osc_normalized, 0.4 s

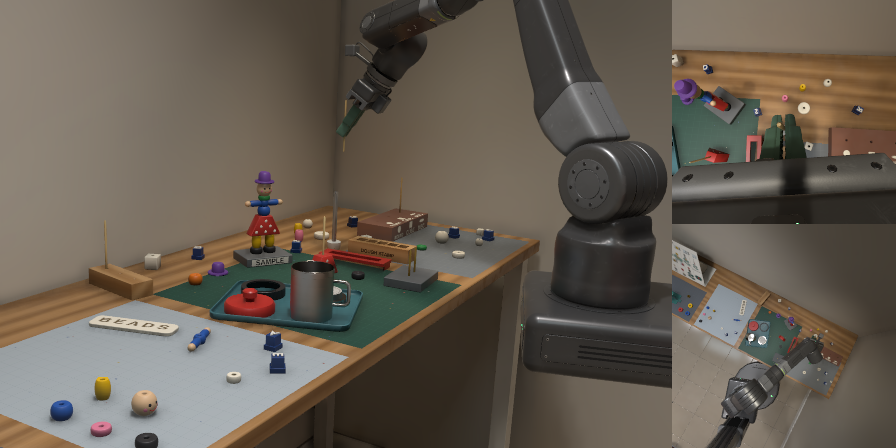R 561 -441 259, 54 -9 -84, -18 -98 0, 3. Base. Camera 222 1256 458, 20 -95 -23, -98 -21 4

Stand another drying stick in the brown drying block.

[-0.357, -0.494, -0.003, -0.002, 0.000, -0.189, 1.00, 0.000, 0.000, 0.000]
